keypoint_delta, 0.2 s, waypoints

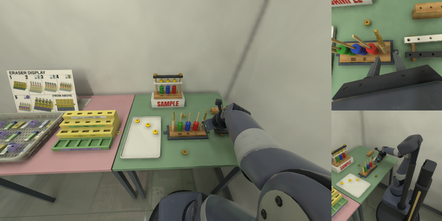R 222 445 395, -6 84 54, 96 -10 26, 37. Base. Camera 539, 0 65 76, 100 0 0

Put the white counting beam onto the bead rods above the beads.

R525500511491508479493503499 B500500500
